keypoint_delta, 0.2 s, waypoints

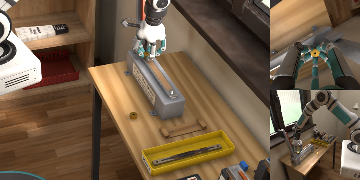R 114 939 1364, -5 99 12, 87 -2 50, 26, tips 0 -21 146, 20 -7 147, 13 17 147, -12 18 146, -20 -5 145. Base. Camera 1051, 5 63 77, 100 -7 0

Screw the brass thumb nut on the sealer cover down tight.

R500500500511502481488496519t500498500i503499499m502502500r498502500l498498500 B500500500
